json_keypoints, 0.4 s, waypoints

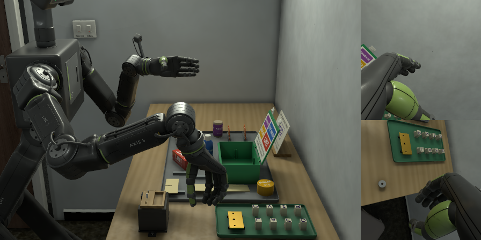R 507 -511 215, -11 -30 -95, 72 63 -28, 30, tips 15 24 124, 21 69 125, 4 69 125, -12 70 122, -27 72 110. L 465 4 429, 42 -90 8, -91 -42 0, 96, tips 15 12 123, 21 -106 124, 4 -106 125, -13 -107 122, -28 -104 102. Base. Camera 463 -1442 778, 0 94 -35, 100 0 -2
{"right": {"points": [519.4, -474.3, 328.3, 488.4, -526.3, 221.6, 524.8, -494.7, 207.5], "thumb": [15.4, 24.1, 124.2], "index": [21.2, 69.4, 125.4], "middle": [4.2, 69.1, 124.8], "ring": [-12.5, 69.9, 121.7], "little": [-27.0, 72.2, 109.6]}, "left": {"points": [414.5, 112.7, 418.5, 412.3, -20.2, 428.4, 517.5, 28.8, 428.8], "thumb": [15.0, 12.0, 123.1], "index": [21.1, -105.6, 124.2], "middle": [4.0, -106.2, 125.3], "ring": [-12.6, -106.9, 121.5], "little": [-28.2, -104.4, 102.2]}, "base": [0.0, 0.0, 0.000]}

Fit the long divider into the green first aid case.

{"right": {"points": [519.2, -474.0, 328.5, 487.8, -526.4, 222.1, 524.9, -494.2, 207.6], "thumb": [15.1, 23.6, 124.0], "index": [21.2, 70.1, 125.4], "middle": [4.2, 69.2, 124.8], "ring": [-12.5, 70.1, 121.8], "little": [-27.0, 72.4, 109.6]}, "left": {"points": [414.0, 113.0, 418.5, 411.8, -19.9, 428.4, 517.0, 29.1, 428.9]}, "base": [-1.9, -1.5, -0.037]}
